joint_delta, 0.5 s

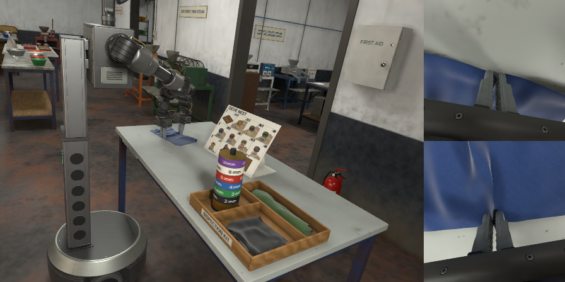R joints 64 -16 -109 69 -67 -24 154, 401 103 15, 10 4 -99, 35 -94 0, 7. L joints 69 13 -104 61 -66 -3 -21, 535 152 14, -10 -4 -99, 35 -94 0, 7. Torso joints 858. Base. Camera -227 -1581 654, 47 81 -34, 88 -46 12

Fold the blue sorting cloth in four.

R500500501499499500501493 L500499500496500502498493 B500500500
